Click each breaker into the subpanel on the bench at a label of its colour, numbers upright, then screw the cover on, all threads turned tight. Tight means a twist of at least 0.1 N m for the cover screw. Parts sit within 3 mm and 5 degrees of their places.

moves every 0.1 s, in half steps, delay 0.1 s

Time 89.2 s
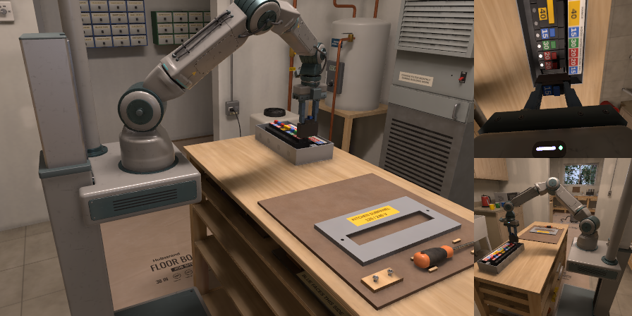C522 R561593563500600500591500541041e511499498

R499524502
R501550503500502500500e519526503
R500566504
R500566504
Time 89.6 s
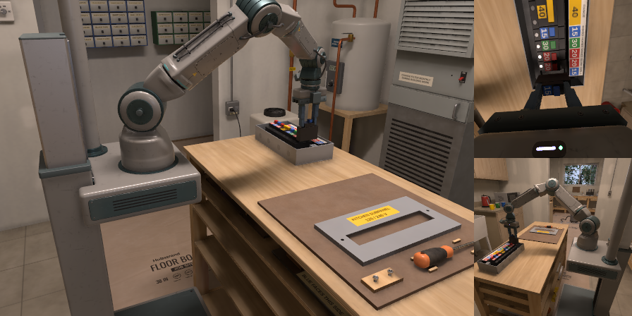C522 R561598564500600500591500541041e513502499

R497556505
R498546504
R499536502
R500534500
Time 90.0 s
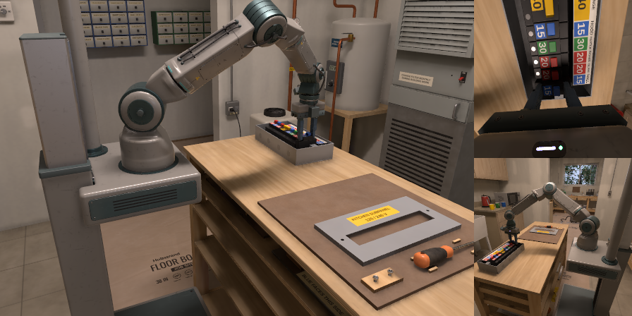C522 R561611565500600500591500541041e517508502

R500532500
R502534501
R502536501
R500532500
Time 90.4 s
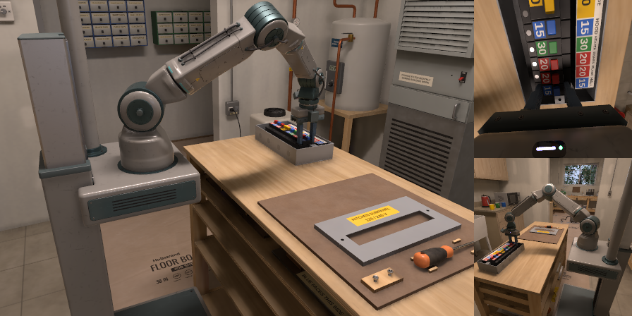C522 R560613565500600500591500541041e518510502

R500516500
R500500500
R500496500
hold
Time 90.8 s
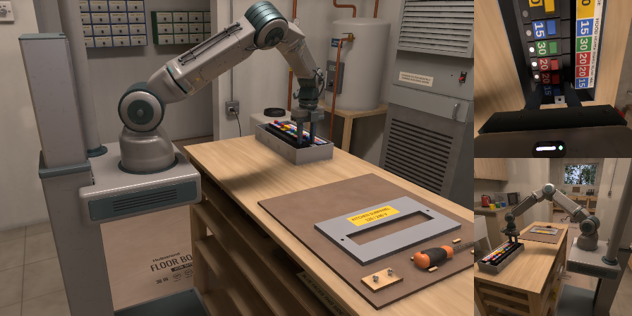C522 R560613565500600500591500541041e517509502

hold
R502500501500500500515
R502502501
hold
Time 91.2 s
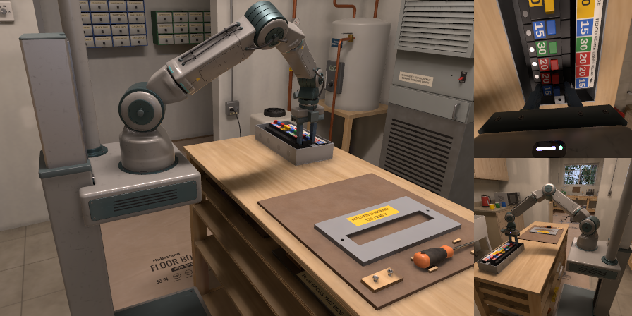C522 R561613565500600500591500541056e517509502

R500498500
R500472496
R503450486500504500507
R515450444500518500500
